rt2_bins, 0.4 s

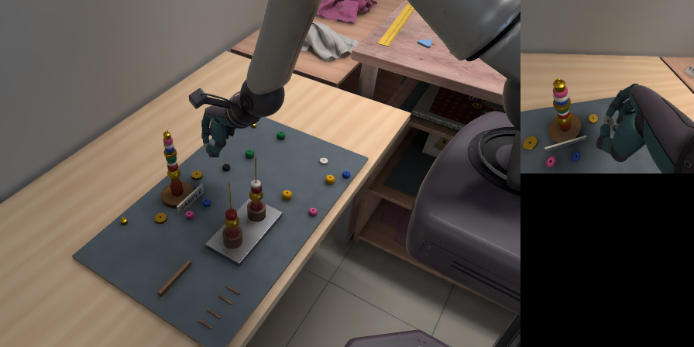R 610 41 880, 19 29 -94, 83 -55 0, 7, tips 18 31 107, 18 61 109, 6 44 65, -10 41 58, -22 41 52. Base. Camera 60 566 1512, 45 -58 -68, -79 -61 -1

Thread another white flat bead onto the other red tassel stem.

0 68 159 166 128 129 97 255 128 129 128 128 128 128 128 128 127 128 129 127 128 129 127 128 128 128
